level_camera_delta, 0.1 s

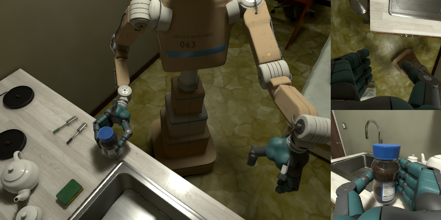R -256 918 520, -15 6 -99, -99 -1 15, 68, tips 0 -49 180, 43 45 183, 14 45 183, -14 45 183, -43 45 183. L 361 800 331, -13 99 -2, -85 -9 52, 91, tips 0 60 180, 43 -57 183, 14 -57 183, -14 -57 183, -43 -57 183. Camera 1027, -1 80 60, 100 1 0

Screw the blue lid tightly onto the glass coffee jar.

R475518507499510500485t500525495i500488498m500487498r500489498l500488498 L500500500500500500501t500501500i500500500m500500500r500500500l500500500
